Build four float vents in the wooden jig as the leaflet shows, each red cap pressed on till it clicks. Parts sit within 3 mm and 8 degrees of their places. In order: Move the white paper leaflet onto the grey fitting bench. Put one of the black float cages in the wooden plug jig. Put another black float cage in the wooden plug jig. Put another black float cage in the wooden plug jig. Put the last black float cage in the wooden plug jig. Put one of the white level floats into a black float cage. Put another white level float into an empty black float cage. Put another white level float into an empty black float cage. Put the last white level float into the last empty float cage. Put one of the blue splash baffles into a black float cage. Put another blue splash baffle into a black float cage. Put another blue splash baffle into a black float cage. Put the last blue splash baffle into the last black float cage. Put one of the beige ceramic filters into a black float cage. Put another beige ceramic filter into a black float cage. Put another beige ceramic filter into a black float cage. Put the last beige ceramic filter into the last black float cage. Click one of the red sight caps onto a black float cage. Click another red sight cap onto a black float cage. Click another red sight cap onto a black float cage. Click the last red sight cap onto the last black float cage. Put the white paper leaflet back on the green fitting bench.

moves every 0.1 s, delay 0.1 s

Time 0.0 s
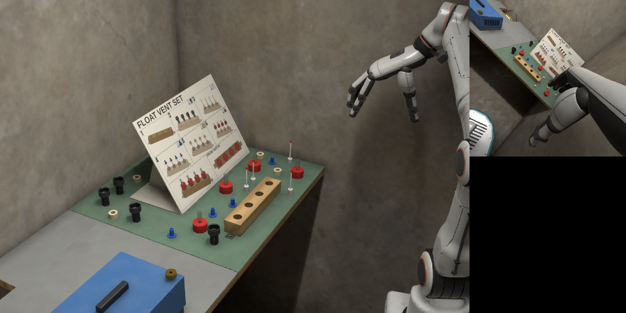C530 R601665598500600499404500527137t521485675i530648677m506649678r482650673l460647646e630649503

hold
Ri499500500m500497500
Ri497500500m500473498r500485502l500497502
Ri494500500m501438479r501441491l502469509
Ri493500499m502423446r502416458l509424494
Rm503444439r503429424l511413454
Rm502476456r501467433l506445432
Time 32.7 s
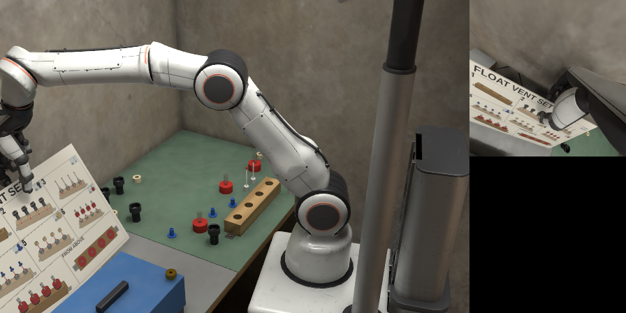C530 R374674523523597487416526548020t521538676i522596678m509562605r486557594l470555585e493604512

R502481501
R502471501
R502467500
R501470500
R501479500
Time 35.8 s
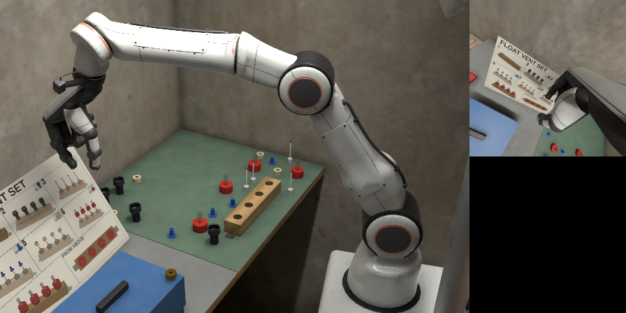C530 R417655522520597488415523548028t521533676i522601678m509562606r486557594l470555585e536598498

R513507549502500503500
R509509550502500503500
R506510548502500503500
R502513548502500503500
R499515548502500504500
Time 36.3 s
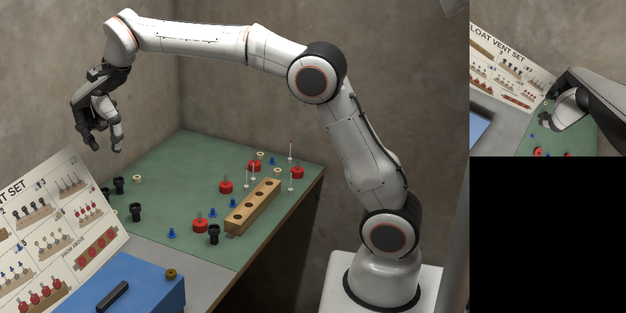C530 R421660546516598491414518548028t521533676i522601678m509562606r486557594l470555585e539598504

R495517546503501504500
R493519545503501504500
R490521542502500504500
R487524541502500504500
R484527538503500504500
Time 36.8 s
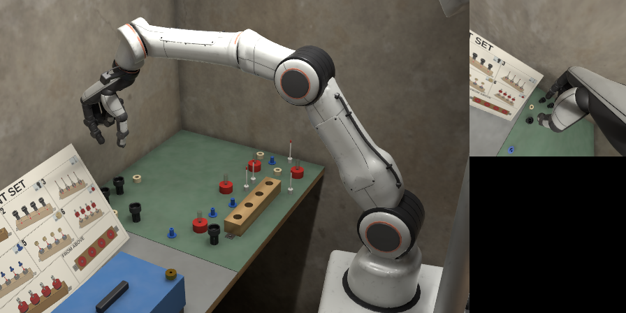C530 R417671574509599494413511548028t521533676i522601678m509562606r486557594l470555585e532606517

R483529535503500504500
R483532532503500504500
R483535527502501504500
R483540523502501504500
R484542519502500504500
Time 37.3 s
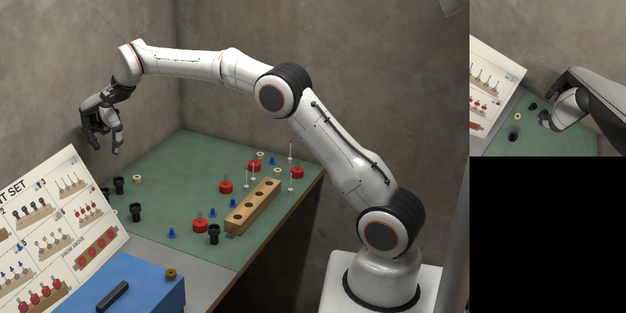C530 R409687591505600497413506549028t521533676i522601678m509562606r486557594l470555585e524617525

R487543513502500504500
R491542508
R495534503
R498524500501500502500
R500511499
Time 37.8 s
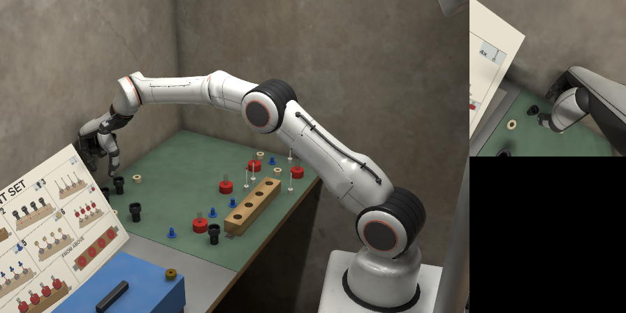C530 R402711599501600499413501549028t521533676i522601678m509562606r486557594l470555585e518628531

R501502499
hold
hold
R500499499
hold
hold
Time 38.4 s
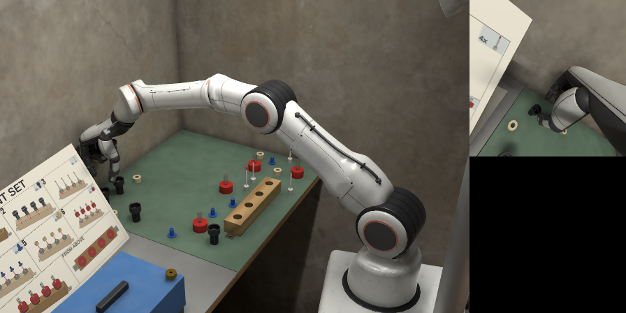C530 R402713599500600499413500549028t521533676i522601678m509562606r486557594l470555585e518628531

hold
hold
hold
R500499498
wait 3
R502506498
R502514496
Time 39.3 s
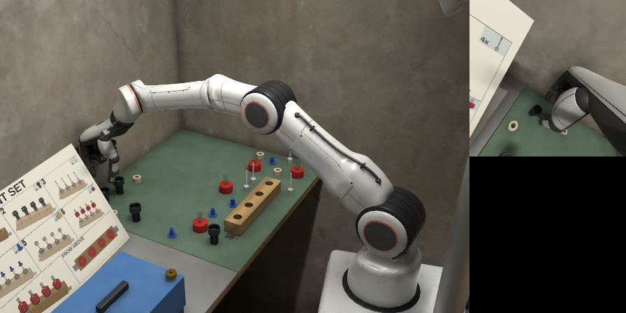C530 R402713598500600499413500549028t521533676i522601678m509562606r486557594l470555585e518628530

R502520496
R501521498t500503500i499498500
R501517499t500508500i500492500
R501511499t500501500i500499500
R501504499t500504500i500495499m500500498r500500499l500500499
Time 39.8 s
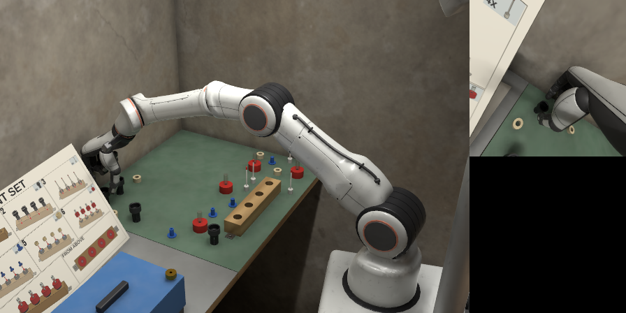C530 R402723597500600499413500549021t521537676i522597678m509562605r486557594l470555585e517630531

Rt500500501i500497500m500499500r499500500l500501500
Rt500503500m500500501l500500501
Rt500504500i500497500m500500501r500500501l500500501
Rt500501500i500499500
Rt500504499i500496499m500500499r500500499l501500499
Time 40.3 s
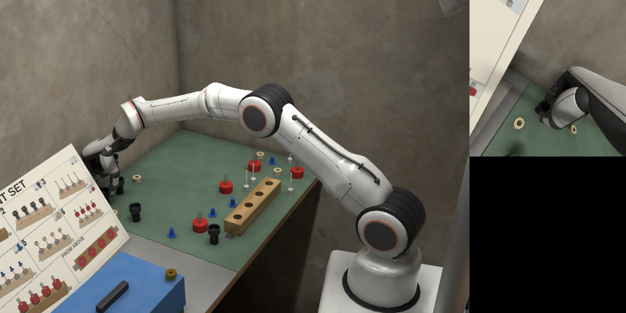C530 R402724597500600499413500549016t521540677i522593678m509562605r486557594l470555585e517630531

Rt500507498i500492498m500500496r500500496l501500496
Rt501510498i501490498m500499495
R501497499i501491498m500500495r500500496l501501496
R503489499m500500495r500500496l501501496
R507480498500499500500m500500495r500500496
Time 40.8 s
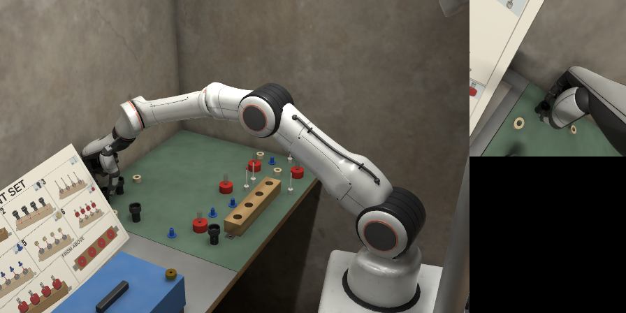C530 R402724597500600499413500549014t521542676i522591678m509562600r486557589l470556581e517630531

R520473494501496500500m500500496r500501496l500501497
R534473489500495500500m500500496r500501496l500501497
R543477487500494500500m500500496r500501496l500501497
R548484486500492499500m500500496r500501496l500501497
R551488485499491499500m500501496l500501497
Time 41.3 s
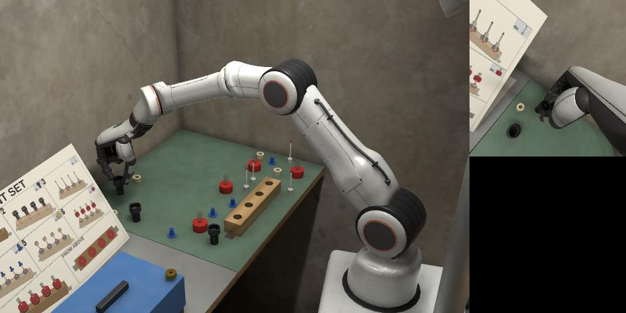C530 R420710592499600501408499540014t521542676i522591678m509562592r486558582l470558575e532610525

R551491485499491499500r499502498
R551493485498490499500
R551494485498490499500m500501499r499502498l500501499
R551495485499490498500
R551496484499489498500
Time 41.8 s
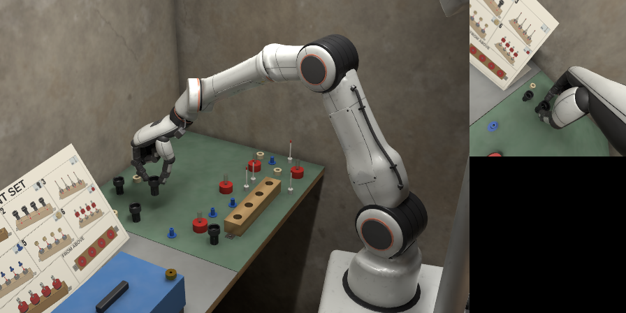C530 R447707583499600501403498523015t521542676i522591678m509563589r485560580l469560572e550597517

R551496484498489499500
R551497485499490499500
R552498485499490498500
R551499485498490498500
R551500485498491498500
